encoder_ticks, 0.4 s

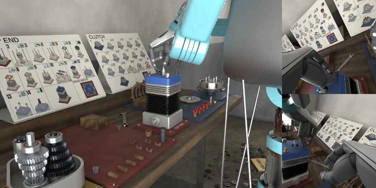R joints 48 8 -28 52 78 -75 -41, 515 -29 211, -32 39 -86, 52 84 19, 21, tips 15 29 125, 21 65 125, 4 65 125. L joints 30 -3 -41 93 -24 -115 80, 456 90 206, 1 -1 -100, -62 -78 0, 1, tips 15 -36 124, 16 -59 125, 7 -45 63. Torso joints 467. Base. Camera -312 704 340, 80 -55 -23, -57 -82 -1
2591,2136,1726,2639,2931,1198,1582,21,15,29,125,21,65,125,4,65,125,2386,2010,1578,3110,1779,745,2961,1,15,-36,124,16,-59,125,7,-45,63,467,0,0,2048

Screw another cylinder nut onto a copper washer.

2592,2135,1726,2637,2931,1198,1581,21,16,29,124,21,65,125,4,65,125,2388,2116,1529,3207,1911,835,2829,0,17,-51,119,18,-46,120,7,-45,63,467,0,0,2048
